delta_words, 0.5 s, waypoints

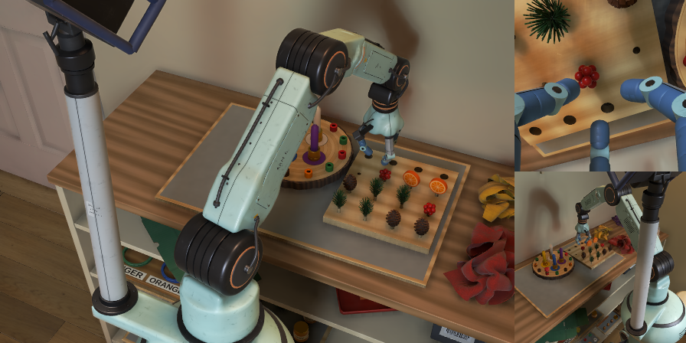R 257 1135 1285, 2 100 5, -22 -4 98, 39, tips 0 -28 146, 24 14 146, -24 13 146. Base. Camera 1258, -3 68 73, 100 4 0

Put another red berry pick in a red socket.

R right 16 down 62 near 6 cw 1 tipright 1 open 1t500500500i500501499m500500500
